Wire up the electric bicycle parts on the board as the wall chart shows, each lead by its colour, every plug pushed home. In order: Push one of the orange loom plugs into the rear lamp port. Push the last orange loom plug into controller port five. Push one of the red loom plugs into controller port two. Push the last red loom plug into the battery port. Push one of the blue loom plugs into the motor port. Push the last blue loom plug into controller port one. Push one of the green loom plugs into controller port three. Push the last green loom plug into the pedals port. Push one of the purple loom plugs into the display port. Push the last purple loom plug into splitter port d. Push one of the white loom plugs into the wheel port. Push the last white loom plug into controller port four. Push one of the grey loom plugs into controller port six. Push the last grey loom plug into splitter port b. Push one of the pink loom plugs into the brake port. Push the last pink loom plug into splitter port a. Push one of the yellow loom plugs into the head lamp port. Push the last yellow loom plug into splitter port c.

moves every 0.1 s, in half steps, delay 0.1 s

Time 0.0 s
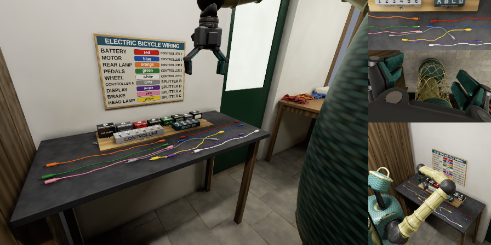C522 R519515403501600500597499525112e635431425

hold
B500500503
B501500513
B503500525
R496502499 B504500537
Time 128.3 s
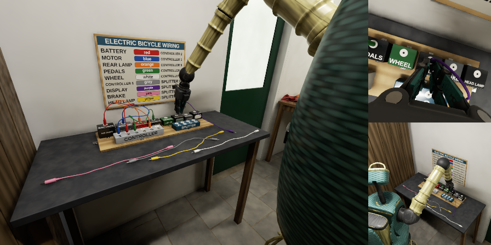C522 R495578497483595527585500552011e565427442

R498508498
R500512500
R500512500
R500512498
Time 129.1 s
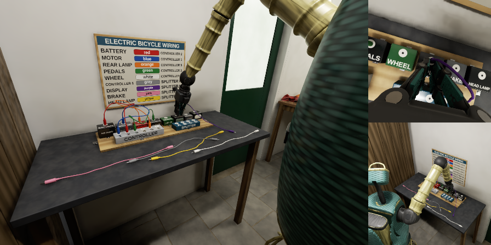C522 R495581497481594530585501552011e559427439

R498522498
R498524500
R500524500
R500500500498500500500
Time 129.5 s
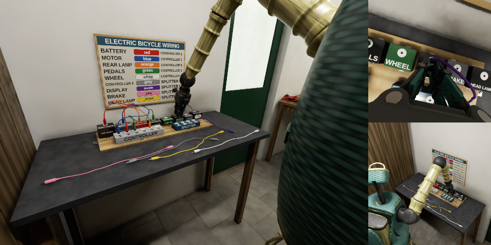C522 R495582497480593531585501552011e556428438

R498500500
hold
hold
hold
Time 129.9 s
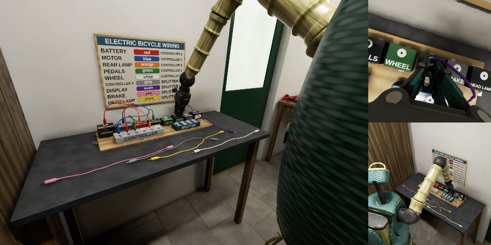C522 R495582497481593530585501552011e557428438

hold
R498498498498498500500
R498496498
hold
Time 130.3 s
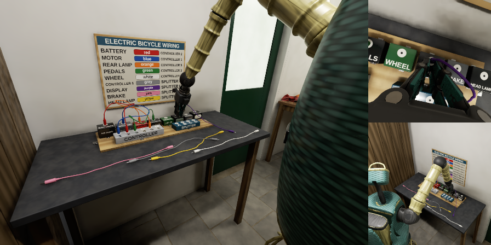C522 R495582497481594530585501552011e558428439

hold
R498496498500500500510
hold
hold
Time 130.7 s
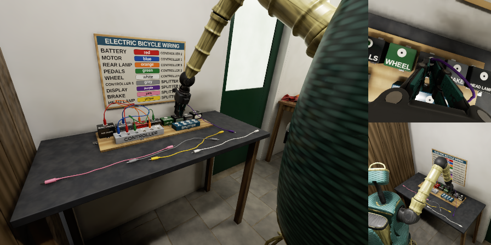C522 R495582497481594529585501552012e558428439

R500500498
R503494496
R505478493
R509452485498500500500
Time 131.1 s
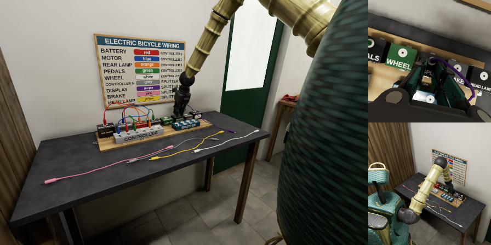C522 R495582496481594529585501552021e559428439

R512426478496498497500
R519412473492496490500
R524404468483494481500e616476531
R527406462476492475500
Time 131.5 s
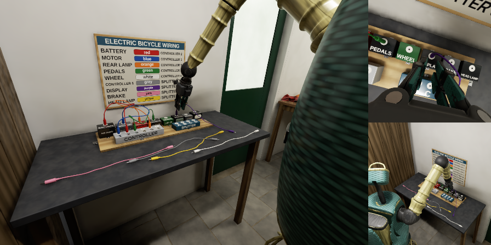C522 R497568492483595526585500553021e571419438

R532414455472492473500
R537430442472492473500
R539446430472492473500e542496505
R546464427472492473500e527500507
